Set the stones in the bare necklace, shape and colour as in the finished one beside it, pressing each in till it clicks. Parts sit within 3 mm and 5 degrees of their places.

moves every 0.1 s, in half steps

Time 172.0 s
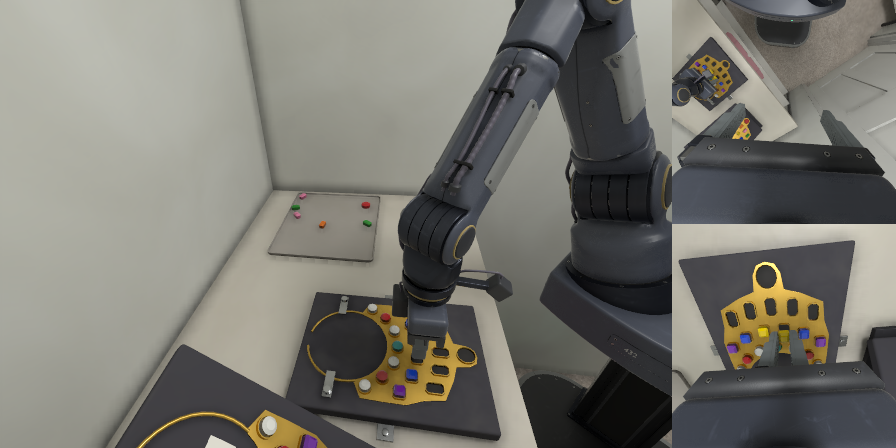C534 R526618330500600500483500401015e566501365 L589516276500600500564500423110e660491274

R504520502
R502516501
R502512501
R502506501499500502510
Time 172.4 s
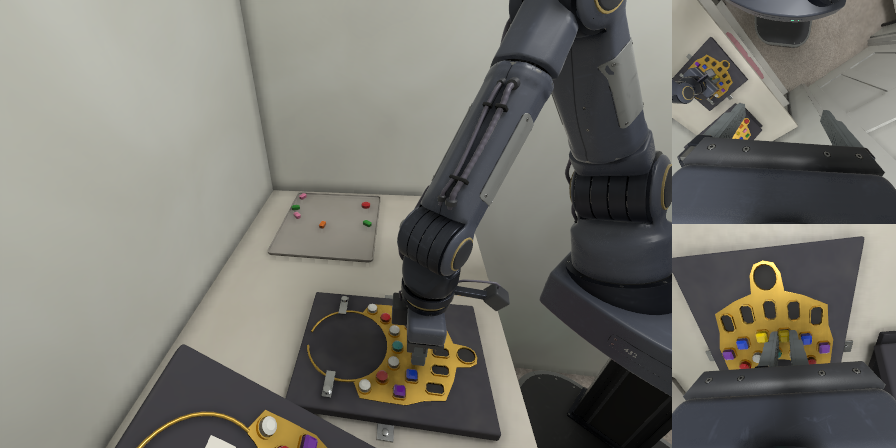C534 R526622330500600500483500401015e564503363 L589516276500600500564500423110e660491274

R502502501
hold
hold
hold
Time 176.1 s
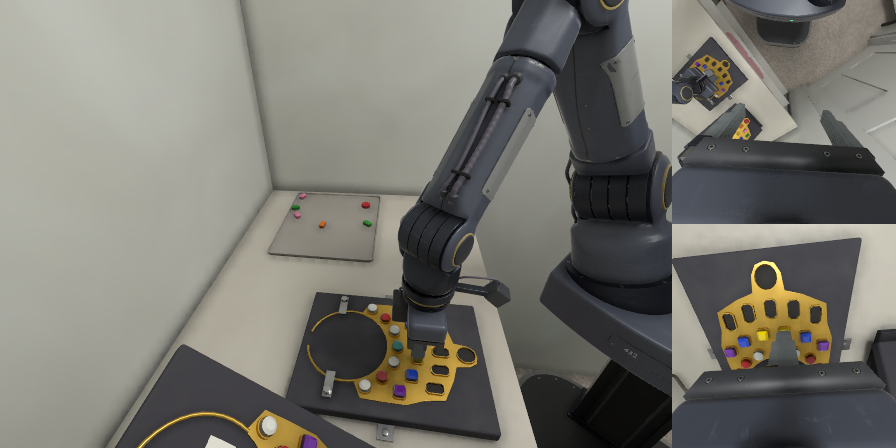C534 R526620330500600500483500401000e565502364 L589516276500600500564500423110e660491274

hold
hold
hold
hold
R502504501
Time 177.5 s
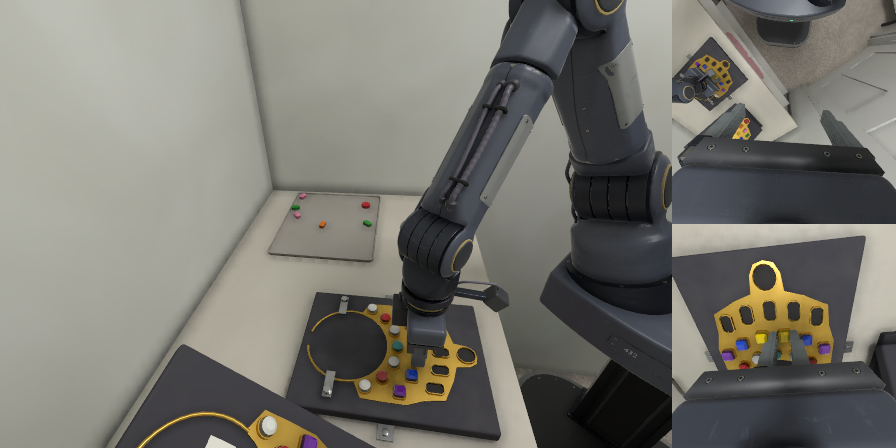C534 R526622330500600500483500401015e564503363 L589516276500600500564500423110e660491274

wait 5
R502496501
hold
R502494501
hold
hold
hold
R502496501
R502498501500500500510
R502500501
hold
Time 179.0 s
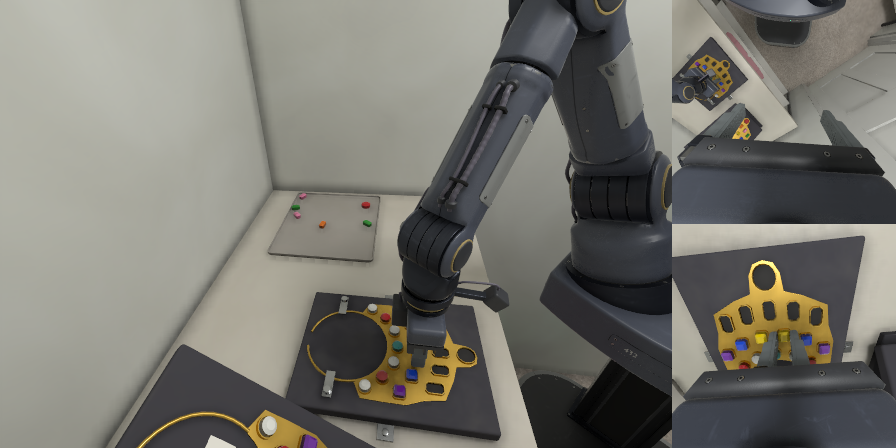C534 R526622330500600500483500401024e564503363 L589516276500600500564500423110e660491274

hold
hold
R502498501
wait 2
R502486501
R502474505
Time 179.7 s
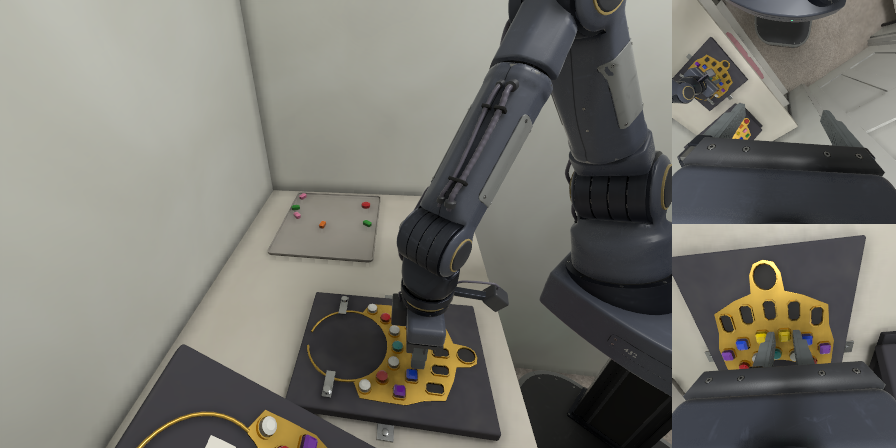C534 R526622330500600500483500401025e565503363 L589516276500600500564500423110e660491274

R499466528499502502500
R496466557500506500500
R492472586500514500500
R491482605500518500500
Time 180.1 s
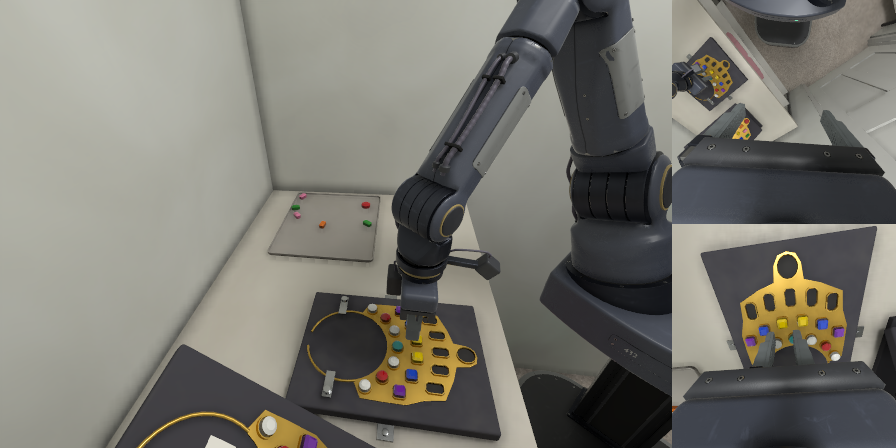C534 R525615341500600500478500402025e569499372 L589516276500600500564500423110e660491274

R490490613500520500500
R490494613500520500500
R488496612500520500500
R489496610500520500500
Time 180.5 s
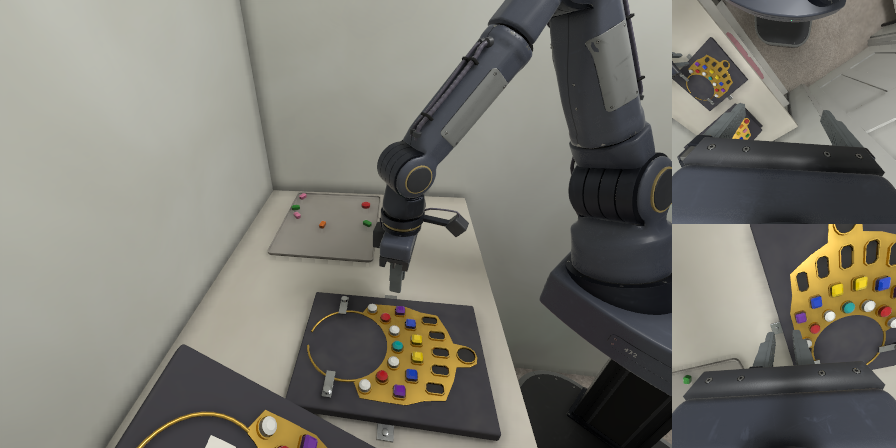C534 R522614366500600499464499407025e573497382 L589516276500600500564500423110e660491274

R488498612502520501500
R491502611502520501500
R491502611500520500500
R491502611500522500500
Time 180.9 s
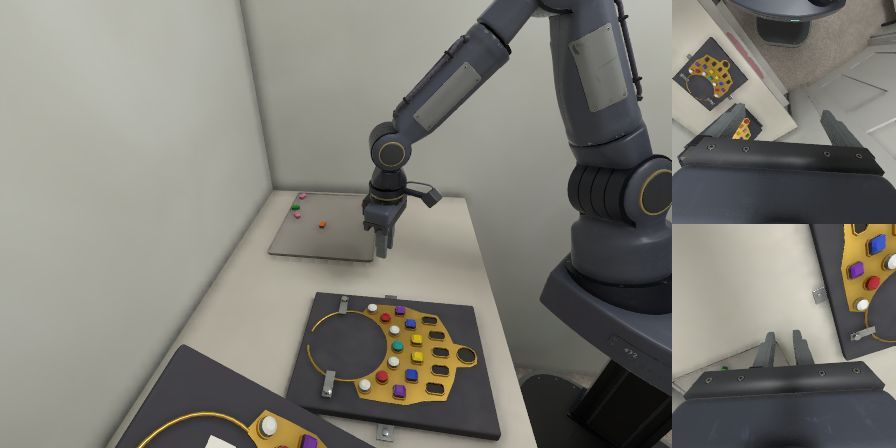C534 R519614390500600499450499413025e573498387 L589516276500600500564500423110e660491274

R489506610500522500500
R488508612502520501500
R491510611502520501500
R489512608500520500500
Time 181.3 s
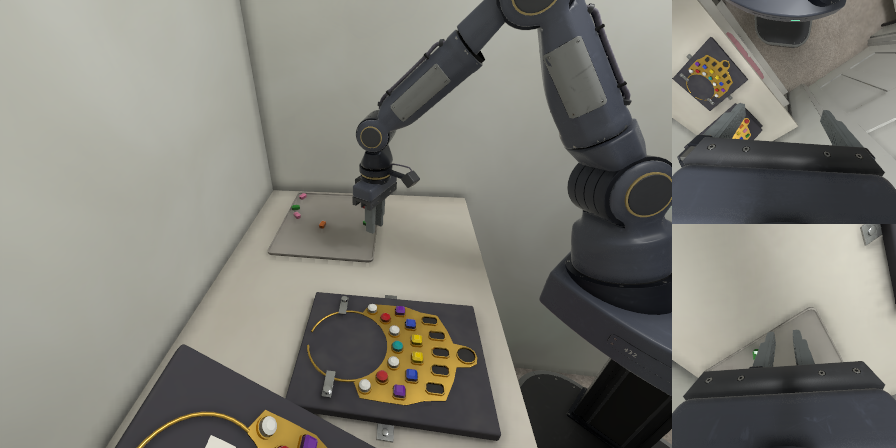C534 R517616415500600500437500422025e568503392 L589516277500600500564500423110e660491274

R490514596500518500500e471530533
R494516578502514501500
R497514553502508501500
R499512534500504500500
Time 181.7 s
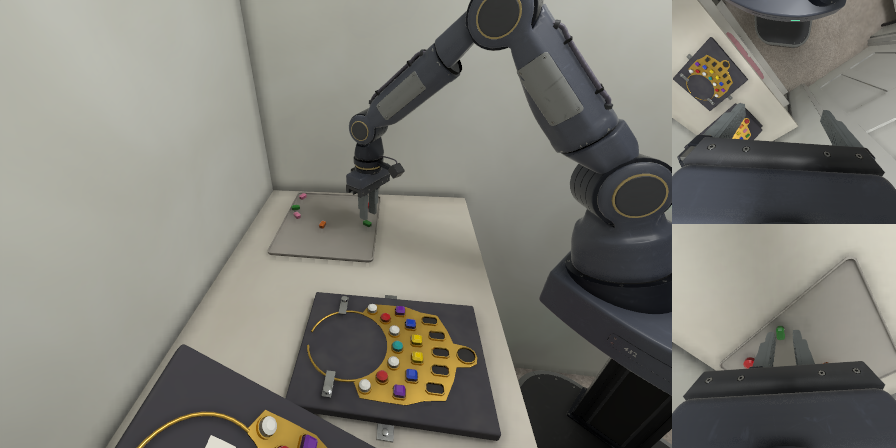C534 R515620432500600500429500429025e563509398 L589516277500600500564500423110e660490274

R499506517
hold
hold
hold
hold
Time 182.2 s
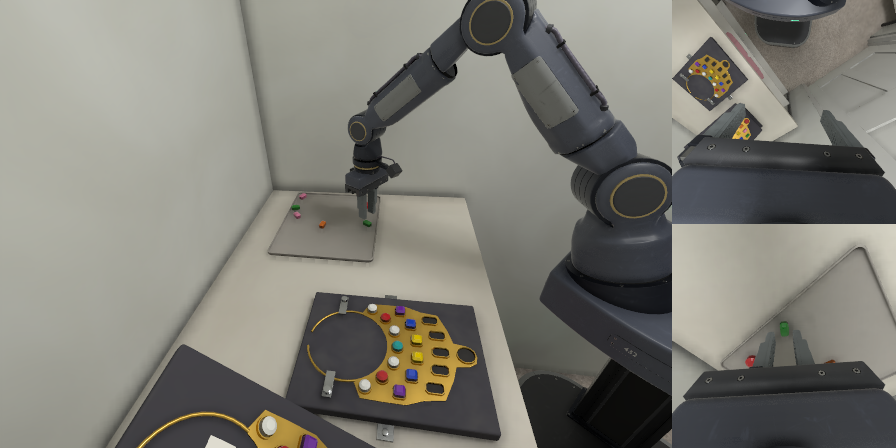C534 R514621434500600499429500430025e561510399 L589516276500600500564500423110e660490274

R503510499
R503522499
R503526499
R503520499
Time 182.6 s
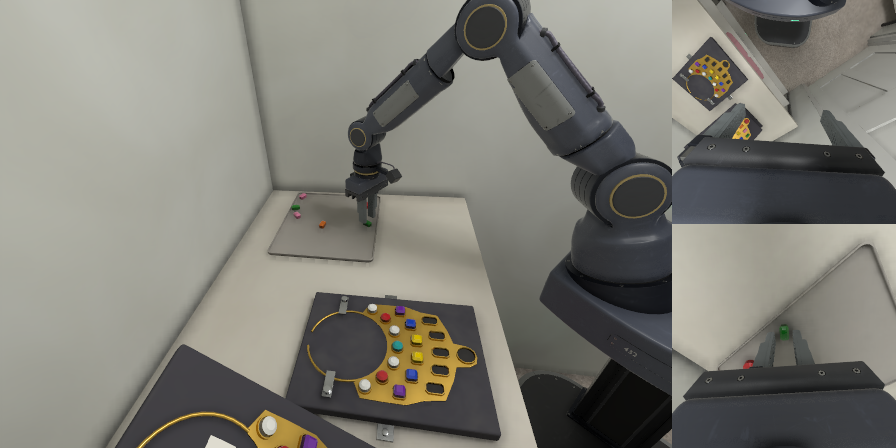C534 R514625434500600500429500430025e560512400 L589516277500600500564500423110e660491274

R503512499
R503506499
hold
R502500501502500501500
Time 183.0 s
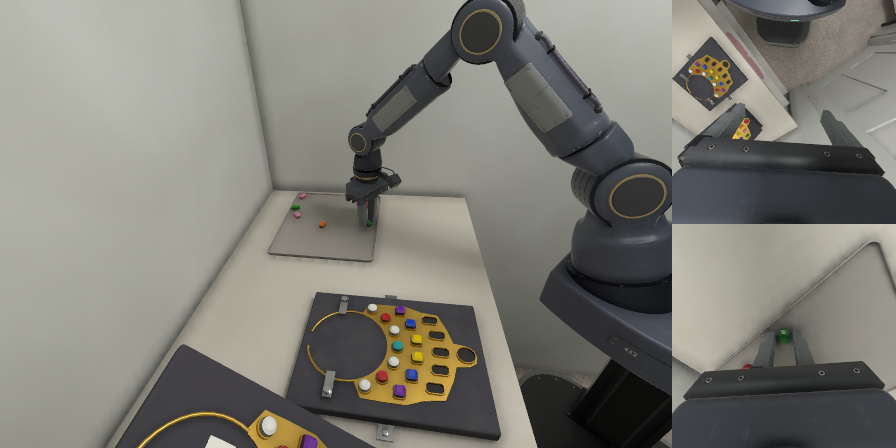C534 R514627434500600499429500430025e559513400 L589516277500600500564500423110e660490274

R502498501502500501475
hold
hold
R503498499
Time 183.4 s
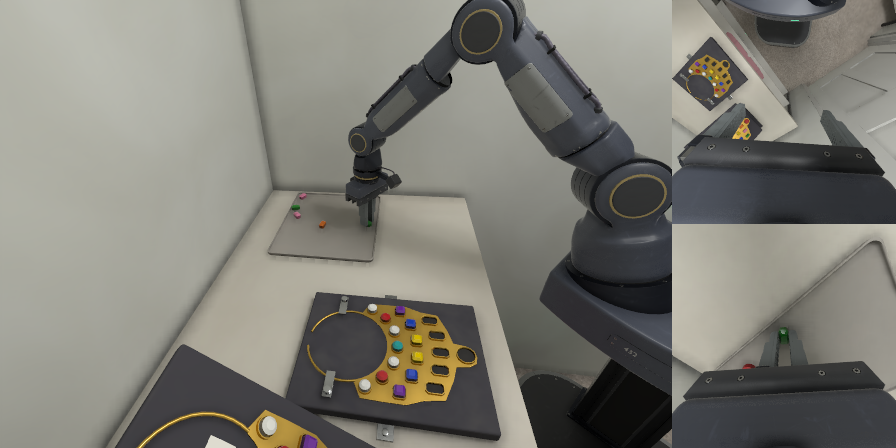C534 R514627434500600500429500430013e559513400 L589516277500600500564500423110e660490274

hold
hold
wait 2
R503486499
R503472497
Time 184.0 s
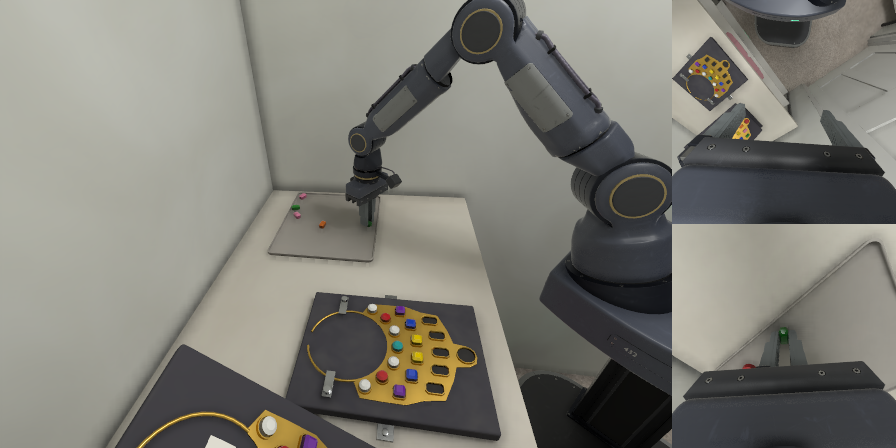C534 R514626434500600500429500430013e559513400 L589516277500600500564500423110e660491274

R508458480500496500500
R514452456500492500500
R520454426500486500500
R524464406500480500500
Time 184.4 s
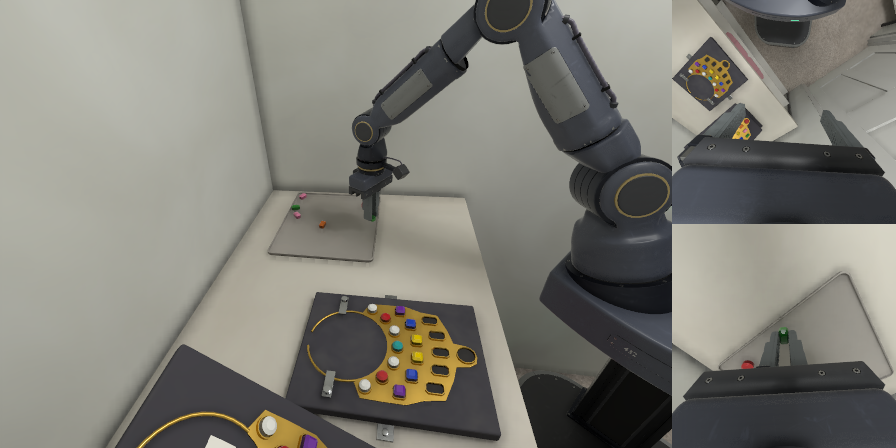C534 R517617425500600500433500426013e566505395 L589516277500600500564500423110e660490274

R528474397500476500500
R529480395498476499500
R529484395498478499500
R529488395500478500500
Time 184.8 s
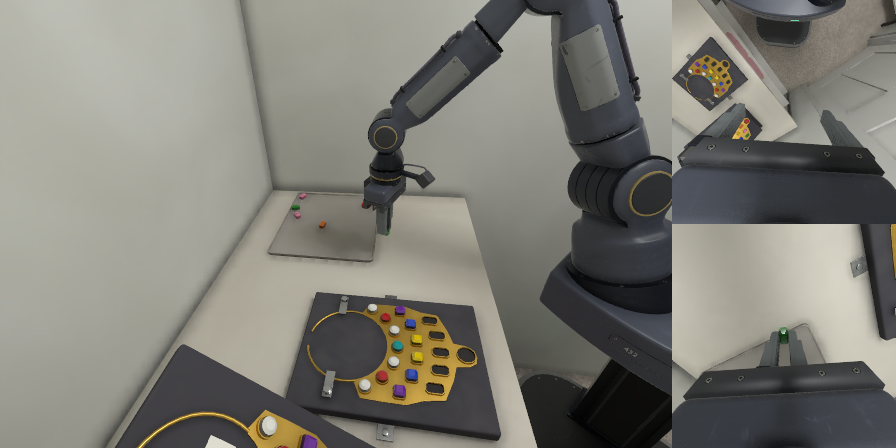C534 R522613402500600500447500415013e576498391 L589516276500600500564500423110e660491274

R529492395500476500500
R529494393498476499500
R529498395498478499500
R529500393500478500500
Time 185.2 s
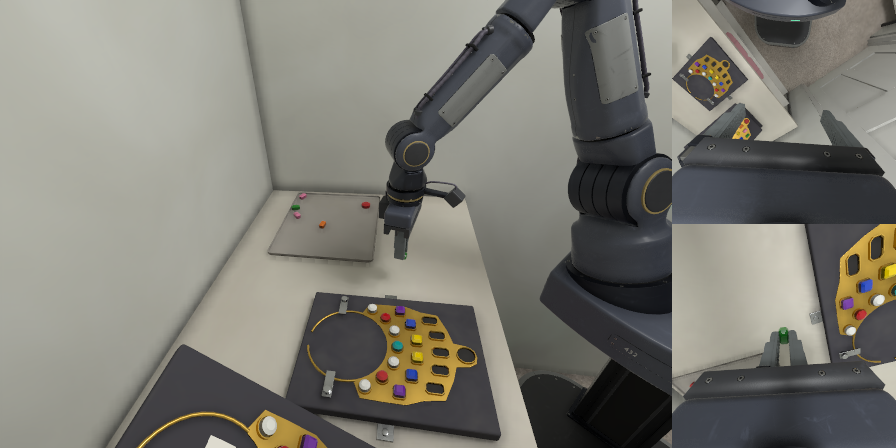C534 R528612379500600500462500407013e580495388 L589516276500600500564500423110e660491274

R528504390500476500500
R528508397500478500500
R525512409498480499500
R520514426497484501500
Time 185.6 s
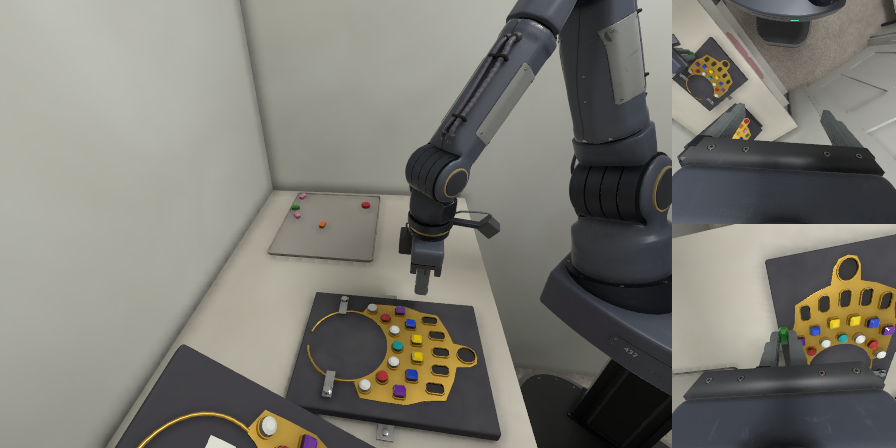C534 R534614357500600500478501402013e577495382 L589516276500600500564500423110e660491274

R515516448499490502500
R510514470500494500500
R506508485
hold
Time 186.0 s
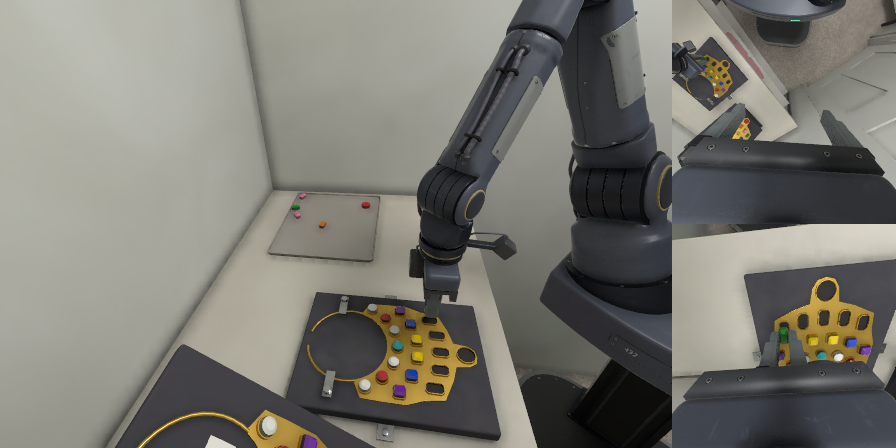C534 R536617349500600500484500401013e574496378 L589516276500600500564500423110e660490274

hold
R502498501
R502500501
R502510501
R502520501
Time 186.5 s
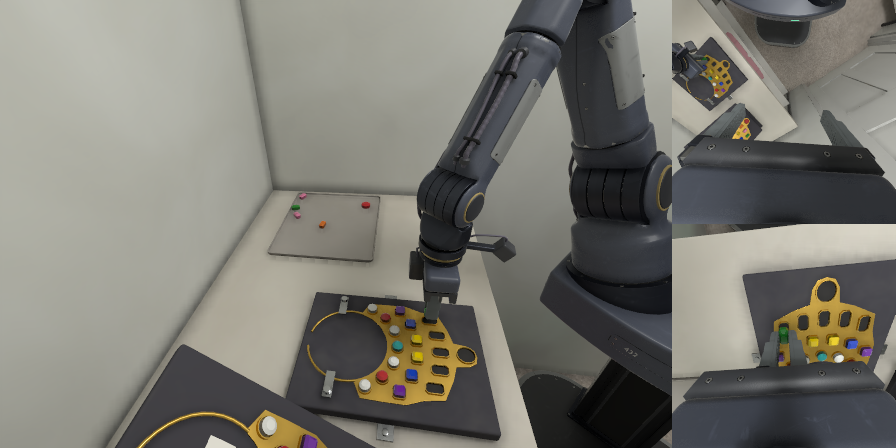C534 R536619349500600500484500401013e573497378 L589516276500600500564500423110e660490274

R502522501
R502516501
R502510501
R502506501500500500510
